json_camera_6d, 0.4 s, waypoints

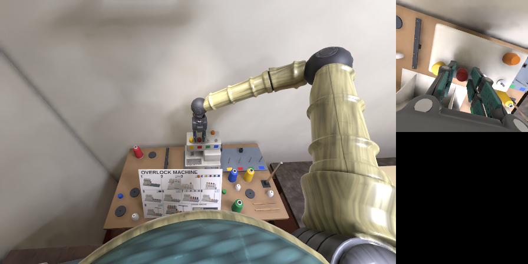R 8 33 896, 0 69 72, 100 -4 4, 34. Base. Head -13 46. Camera 922, 0 -70 -72
{"arm": {"position": [0.008, 0.033, 0.896], "rotation": [-0.055, -0.722, 0.690, 0.998, -0.039, 0.039], "gripper": 0.034}, "base": [0.000, 0.000, 0.000], "head": [-0.226, 0.800]}

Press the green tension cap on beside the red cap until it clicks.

{"arm": {"position": [0.056, 0.010, 0.877], "rotation": [-0.208, -0.722, 0.660, 0.978, -0.151, 0.144], "gripper": 0.038}, "base": [0.000, 0.000, 0.000], "head": [-0.225, 0.800]}
